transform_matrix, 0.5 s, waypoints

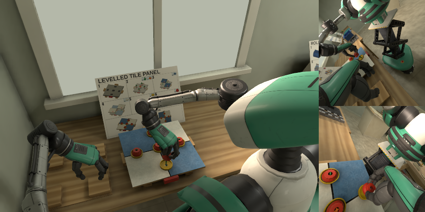R 403 48 121, 0 0 -100, -92 -39 0, 22, tips 15 26 124, 24 62 125, 5 65 125, -10 43 56, -22 42 51. L 439 340 157, 1 1 -100, 44 90 1, 42, tips 15 -18 124, 24 -75 126, 6 -75 125, -10 -40 66, -21 -39 60. Base. Camera -77 410 798, 66 -45 -60, -56 -83 0
right matrix: 0.391 -0.920 -0.001 0.403 -0.920 -0.391 -0.003 0.048 0.003 0.002 -1.000 0.121; gripper: 0.022; thumb: 0.015 0.026 0.124; index: 0.024 0.062 0.125; middle: 0.005 0.065 0.125; ring: -0.010 0.043 0.056; little: -0.022 0.042 0.051
left matrix: -0.897 0.442 0.010 0.439 0.442 0.897 0.006 0.340 -0.006 0.010 -1.000 0.157; gripper: 0.042; thumb: 0.015 -0.018 0.124; index: 0.024 -0.075 0.126; middle: 0.006 -0.075 0.125; ring: -0.010 -0.040 0.066; little: -0.021 -0.039 0.060
base: 0.000 0.000 0.000

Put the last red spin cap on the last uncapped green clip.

right matrix: 0.491 -0.871 0.000 0.395 -0.871 -0.491 -0.007 0.061 0.006 0.003 -1.000 0.114; gripper: 0.007; thumb: 0.015 0.038 0.122; index: 0.023 0.057 0.123; middle: 0.005 0.058 0.122; ring: -0.011 0.043 0.056; little: -0.021 0.041 0.052
left matrix: -0.897 0.441 0.010 0.438 0.441 0.897 0.006 0.340 -0.006 0.010 -1.000 0.157; gripper: 0.041; thumb: 0.014 -0.018 0.124; ring: -0.010 -0.041 0.066
